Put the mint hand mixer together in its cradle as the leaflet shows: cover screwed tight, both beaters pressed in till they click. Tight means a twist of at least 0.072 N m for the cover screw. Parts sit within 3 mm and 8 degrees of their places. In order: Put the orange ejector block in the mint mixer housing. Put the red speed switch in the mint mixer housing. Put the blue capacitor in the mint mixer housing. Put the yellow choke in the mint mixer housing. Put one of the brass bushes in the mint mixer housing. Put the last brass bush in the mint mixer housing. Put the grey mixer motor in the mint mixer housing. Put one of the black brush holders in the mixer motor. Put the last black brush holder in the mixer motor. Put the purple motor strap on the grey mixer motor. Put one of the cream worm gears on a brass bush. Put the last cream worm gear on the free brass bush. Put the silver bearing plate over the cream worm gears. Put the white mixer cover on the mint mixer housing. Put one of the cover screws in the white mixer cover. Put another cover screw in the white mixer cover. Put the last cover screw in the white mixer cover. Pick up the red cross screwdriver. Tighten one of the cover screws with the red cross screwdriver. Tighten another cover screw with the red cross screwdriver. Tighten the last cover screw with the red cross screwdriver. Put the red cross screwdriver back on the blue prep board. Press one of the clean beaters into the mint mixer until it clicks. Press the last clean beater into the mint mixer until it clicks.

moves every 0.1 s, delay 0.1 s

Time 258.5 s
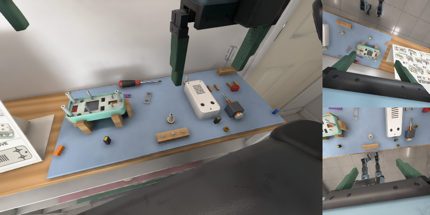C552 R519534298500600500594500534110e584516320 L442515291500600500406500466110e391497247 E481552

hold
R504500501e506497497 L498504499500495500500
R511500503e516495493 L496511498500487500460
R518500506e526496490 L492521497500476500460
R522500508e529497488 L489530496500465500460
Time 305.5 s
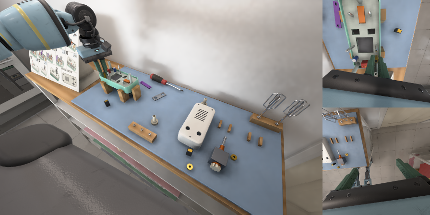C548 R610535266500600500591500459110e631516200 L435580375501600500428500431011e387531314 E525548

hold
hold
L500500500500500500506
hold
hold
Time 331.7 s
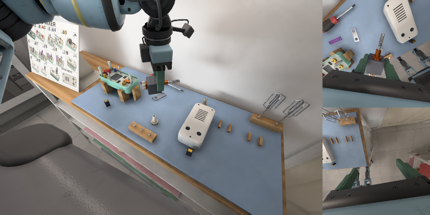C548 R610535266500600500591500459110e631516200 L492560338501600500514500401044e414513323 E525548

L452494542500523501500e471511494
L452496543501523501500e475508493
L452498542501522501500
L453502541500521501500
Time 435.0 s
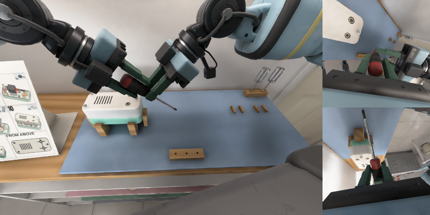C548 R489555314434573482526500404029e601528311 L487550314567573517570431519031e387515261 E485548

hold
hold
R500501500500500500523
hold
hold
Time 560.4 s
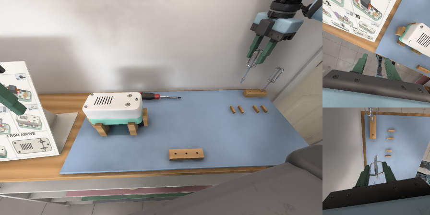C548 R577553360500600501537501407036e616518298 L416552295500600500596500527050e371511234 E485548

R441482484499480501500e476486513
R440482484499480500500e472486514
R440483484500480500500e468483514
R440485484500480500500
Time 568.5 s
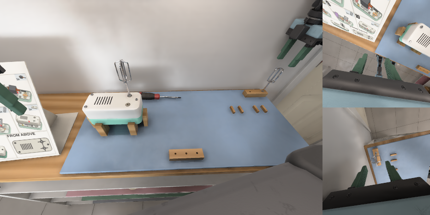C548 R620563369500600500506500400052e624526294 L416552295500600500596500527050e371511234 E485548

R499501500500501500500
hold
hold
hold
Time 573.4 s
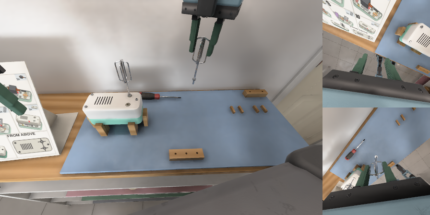C548 R518537334500600501590500457036e585504309 L416552295500600500596500527050e371511234 E485548

R438493479500481501500e448489505
R438497479500481500500e446494503
R439500480500482500500e446497500
R446503482500484501500e452499498
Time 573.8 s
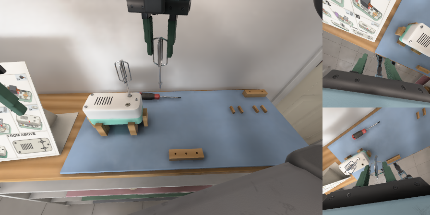C548 R491534324500600500599500484036e561501310 L416552295500600500596500527050e371511234 E485548

R455507485500487501500e460502497
R468512489500490501500e472505499
R479516493500493500500
R490517497
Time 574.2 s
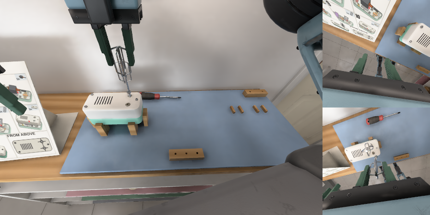C548 R474538318500600500600500502036e548502309 L416552295500600500596500527050e371511234 E485548

R497516500
R500509500
hold
R500500500
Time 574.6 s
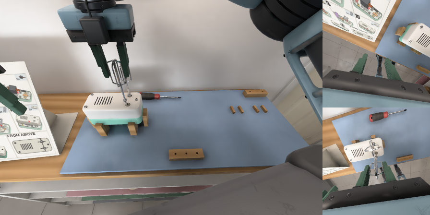C548 R472544318500600500600500503036e548504310 L416552295500600500596500527050e371511234 E485548

hold
R500500501
R500500503
R501501505500499500500
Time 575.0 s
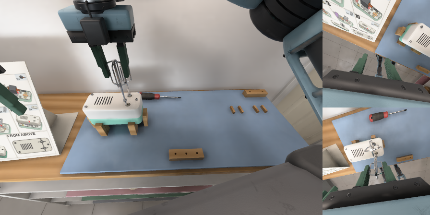C548 R472544318500600500600500503036e548505310 L416552295500600500596500527050e371511234 E485548

R501502505
R501502505
hold
hold
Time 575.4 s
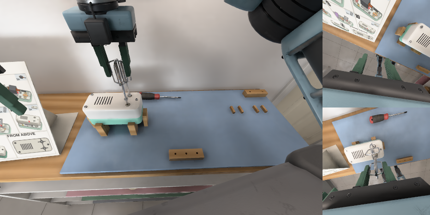C548 R472544320500600500600500504036e548505310 L416552295500600500596500527050e371511234 E485548

hold
R499500500500499500500
R499502500
R499505500
R500506500
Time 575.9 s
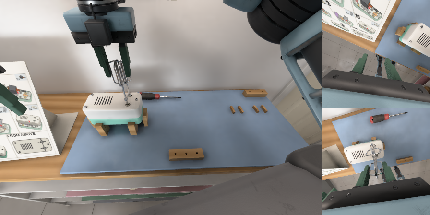C548 R472545320500600500600500505036e548506311 L416552295500600500596500527050e371511234 E485548

R500505500
R500505500
R500505500
R500505500
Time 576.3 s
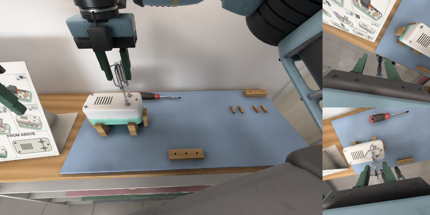C548 R472548320500600500600500505036e548507311 L416552295500600500596500527050e371511234 E485548

R500505500
R500505500
R500505500
R500505500
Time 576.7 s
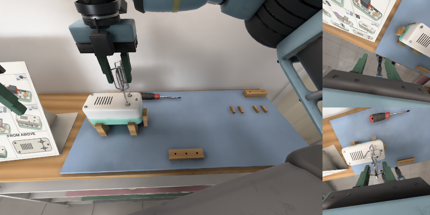C548 R472550320500600500600500505036e548508312 L416552295500600500596500527050e371511234 E485548

R500505500
R500506500
R500507500
R500500501
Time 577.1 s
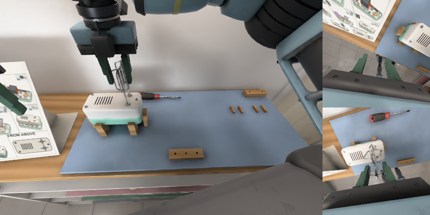C548 R472550320500600501600500505036e548508312 L416552295500600500596500527050e371511234 E485548

hold
hold
hold
hold
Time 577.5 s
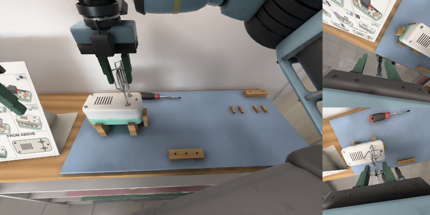C548 R472550320500600500600500505036e548508312 L416552295500600500596500527050e371511234 E485548

hold
R500500500500500500516
hold
hold
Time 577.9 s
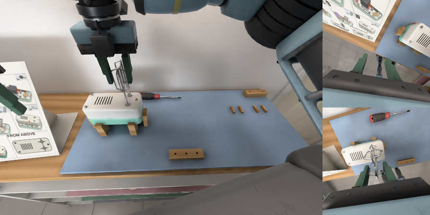C548 R472550320500600500600500505052e548508312 L416552295500600500596500527050e371511234 E485548

hold
R500497500
R500492500
R500484499
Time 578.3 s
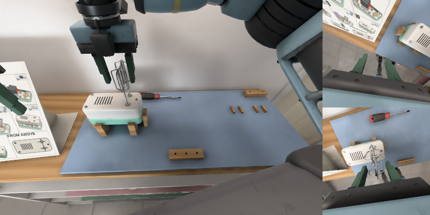C548 R472548320500600500600500505052e548507312 L416552295500600500596500527050e371511234 E485548

R500475500
R502471500
R506474499
R516481497
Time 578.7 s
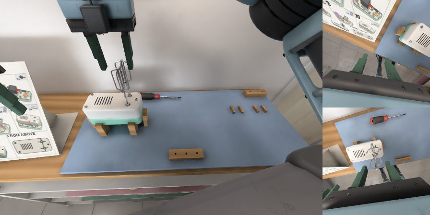C548 R473537320500600500600500505052e548503309 L416552295500600500596500527050e371511234 E485548

R529487496
R542493494e542496503
R552499492e553499502
R557504491e558504501
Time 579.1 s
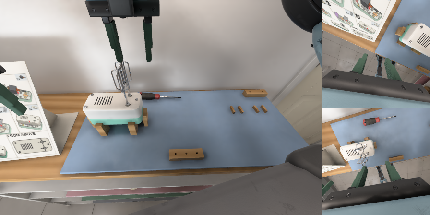C548 R490534318500600501600500505052e564501310 L416552295500600500596500527050e371511234 E485548

R556508491e556509499
R549510493e549509496
R540511494
R530509495
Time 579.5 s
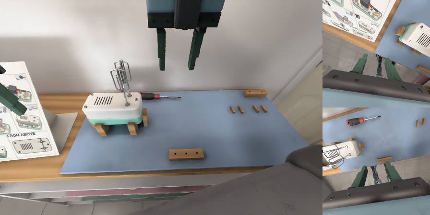C548 R511538315499600501600501505052e586505309 L416552295500600500596500527050e371511234 E485548

R519508497
R510506498
R504503499
hold
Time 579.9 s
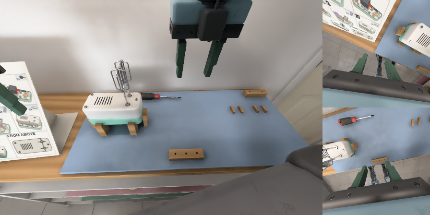C548 R517540314500600501600500505052e591507308 L416552295500600500596500527050e371511234 E485548

hold
hold
hold
hold
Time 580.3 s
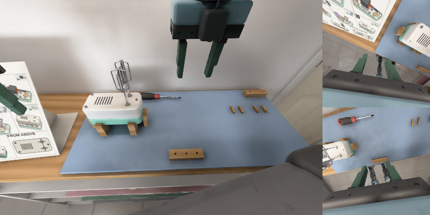C548 R517540314500600500600500505052e591507308 L416552295500600500596500527050e371511234 E485548

hold
hold
hold
hold
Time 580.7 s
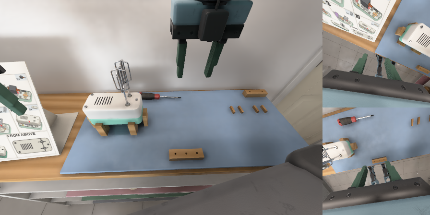C548 R517540314500600500600500505052e591507308 L416552295500600500596500527050e371511234 E485548

done
